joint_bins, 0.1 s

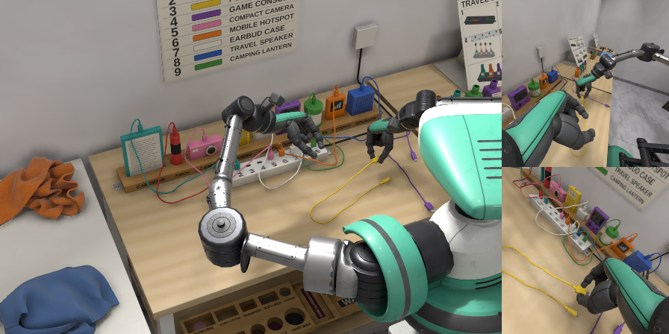R joints 109 53 -105 107 77 -50 44, 548 -128 82, -13 11 -99, 94 32 -9, 4, tips 15 33 124, 16 59 126, 7 44 63, -10 41 57, -21 41 51. L joints 94 51 -73 86 137 -76 -6, 486 104 241, -60 -43 -68, -57 82 -1, 12, tips 15 -28 125, 15 -66 125, 7 -44 74, -10 -41 66, -21 -39 59. Torso joints 200. Base. Camera -593 770 1324, 67 -31 -67, -41 -91 1

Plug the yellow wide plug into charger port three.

124 126 134 121 149 124 126 0 128 128 128 128 128 128 128 128 128 127 129 127 128 128 128 129 127 129 130 127 130 131 30 128 128 128 128 128 128 128 128 128 128 128 128 128 128 128 128 128 128 128
